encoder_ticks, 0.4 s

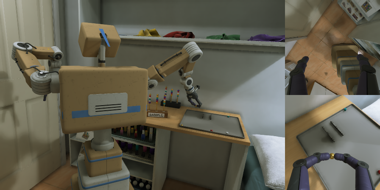R joints 38 140 -76 126 -40 -17 -97, 80 -714 105, 6 -56 -83, -99 -10 0, 9, tips 0 -14 129, 0 11 130. L joints 122 25 -106 97 -84 25 -110, 409 217 136, 0 0 -100, 0 -100 0, 126, tips 0 75 146, 0 -74 147. Torso joints 388. Base. Camera -984 233 521, 88 -41 -25, -41 -91 5
2475,3642,1181,3481,1592,1853,939,9,0,-14,129,0,11,130,3433,2337,846,3155,1094,2329,793,126,0,75,146,0,-74,147,388,0,0,2048

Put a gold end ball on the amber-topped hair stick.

2437,3613,1328,3424,1609,1947,787,0,0,-10,127,0,4,127,3433,2337,846,3156,1094,2330,793,126,0,75,146,0,-74,147,388,0,0,2048
